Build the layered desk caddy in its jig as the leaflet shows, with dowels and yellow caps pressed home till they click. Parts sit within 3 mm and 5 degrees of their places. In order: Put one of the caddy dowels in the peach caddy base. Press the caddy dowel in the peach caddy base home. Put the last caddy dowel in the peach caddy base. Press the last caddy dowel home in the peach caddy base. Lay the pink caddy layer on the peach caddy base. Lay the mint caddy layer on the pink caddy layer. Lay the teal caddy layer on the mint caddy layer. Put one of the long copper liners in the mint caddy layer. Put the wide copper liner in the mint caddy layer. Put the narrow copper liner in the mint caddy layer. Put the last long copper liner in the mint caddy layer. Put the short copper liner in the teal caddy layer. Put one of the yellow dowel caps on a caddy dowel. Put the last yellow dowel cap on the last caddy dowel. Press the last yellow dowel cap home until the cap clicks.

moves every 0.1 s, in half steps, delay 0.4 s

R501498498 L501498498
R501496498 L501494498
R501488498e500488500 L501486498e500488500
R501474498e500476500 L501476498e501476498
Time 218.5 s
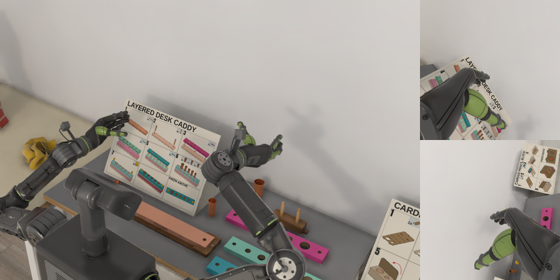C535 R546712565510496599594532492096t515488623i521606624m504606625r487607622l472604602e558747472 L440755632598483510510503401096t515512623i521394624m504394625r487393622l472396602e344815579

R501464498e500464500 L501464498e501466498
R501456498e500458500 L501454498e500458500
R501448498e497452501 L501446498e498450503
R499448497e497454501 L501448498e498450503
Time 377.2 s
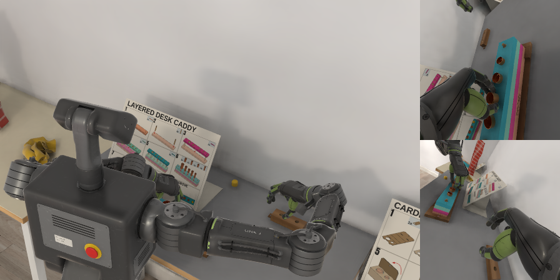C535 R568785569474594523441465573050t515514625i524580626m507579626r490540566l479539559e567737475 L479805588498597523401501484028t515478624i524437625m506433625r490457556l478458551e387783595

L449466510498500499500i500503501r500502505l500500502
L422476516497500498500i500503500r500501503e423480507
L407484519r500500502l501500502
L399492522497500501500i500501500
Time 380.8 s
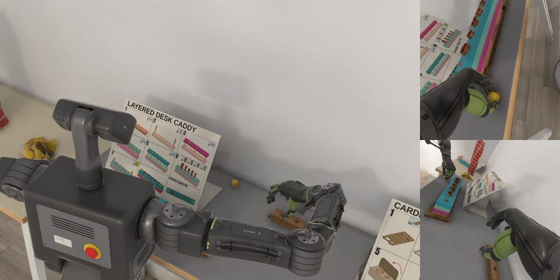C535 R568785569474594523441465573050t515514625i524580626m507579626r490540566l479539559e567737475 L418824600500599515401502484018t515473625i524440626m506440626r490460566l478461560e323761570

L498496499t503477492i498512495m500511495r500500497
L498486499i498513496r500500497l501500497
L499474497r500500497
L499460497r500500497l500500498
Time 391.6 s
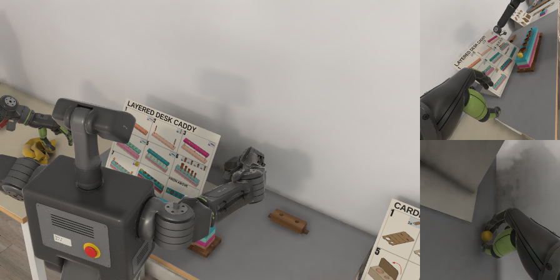C535 R538823647517597517440496580022t515526625i523562626m507564626r490540566l479539559e540751551 L381785640534594500407534484051t515486624i523420626m507420625r490460566l479461559e319749569

Rt502520494i499492496m499493496r500500497l500500497
Rt502525492i498489496m499490496
Rr500500497
Ri497488495m500489495r500500497l501501498
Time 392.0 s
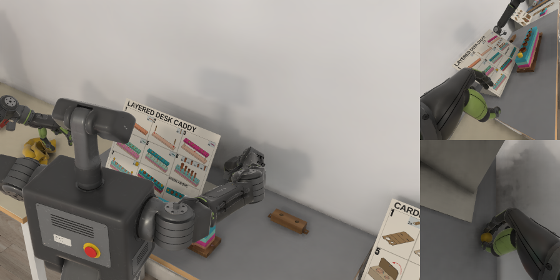C535 R539823647517597517440496580018t515527625i524559626m507561625r490540566l479539559e540751551 L380785640534594500407534484051t515486624i523420626m507420625r490460566l479461559e319749569

R500494496l501501498
R501484494r500500497l501501498
R502472492t503523492i498488496l500500498
R509460484r500501497l500500498
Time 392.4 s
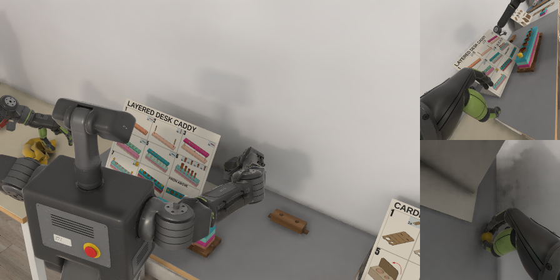C535 R539823647517597517440496580015t515530624i524559626m506561625r490540562l479540556e540751551 L381785640534594500407534484051t515486624i523420626m507420625r490460566l479461559e319749569

R517452473e532460479
R533452457r500501498l500501498e543456464
R545456440e550460450
R544458424
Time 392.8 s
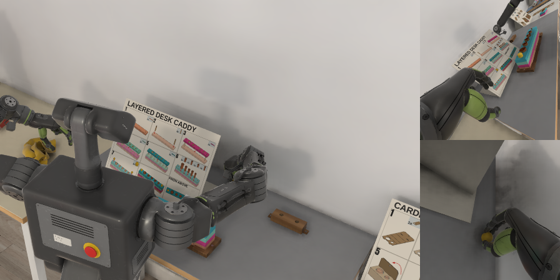C535 R539820647517597517440496580015t515530624i523559626m507561625r490540559l479541554e543747549 L381785640534594500407534484051t515486624i523420626m507420625r490460566l479461559e319749569

R533460411500498500500r499501499
R509460402500492500500
R481462398497490501500e540462415
R464468400497490501500e529460422
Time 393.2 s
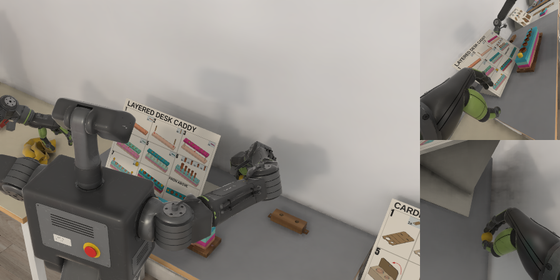C535 R547809634517597517441496580015t515530624i524559626m507561625r490541557l478541551e555737537 L381785640534594500407534484051t515486624i523420626m507420625r490460566l479461559e319749569

R453470403499490502500e522466428
R445472405500490500500e519482424
R441474408498492499500e518502423
R441476408497492501500e514512425
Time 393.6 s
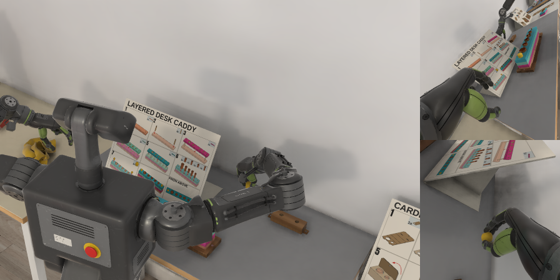C535 R546802616516597518437496577015t515530624i524559626m507561625r490542556l478542551e564728518 L381785640534594500407534484051t515486624i523420626m507420625r490460566l479461559e319749569

R442476411497490501500e509506430
R439480411498490499500 Le500498500
R437484415500490500500
R439488425499488502500
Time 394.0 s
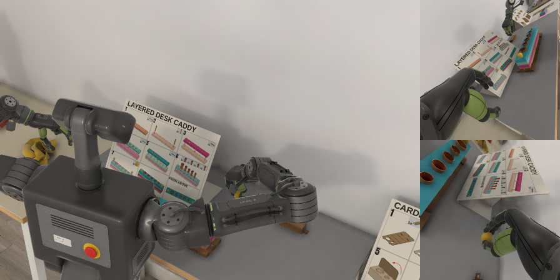C535 R532796593515597519431496572015t515530624i524559626m507561625r490542556l478542551e568727500 L381785640534594500407534484051t515486624i523420626m507420625r490460566l479461559e319749569

R445496435497490501500
R455506450500492500500
R465514460500494500500
R480520475
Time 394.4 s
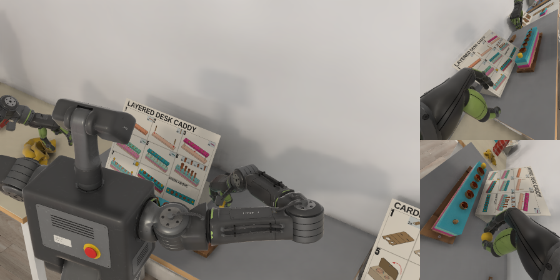C535 R519792575513597520425496566015t515530624i524559626m507561625r490542556l478542551e569729487 L381785640534594500407534484051t515486624i523420626m507420625r490460566l479461559e319749569

R492520489499498502500e501512503
R497512496e500508504
Re500504500
hold
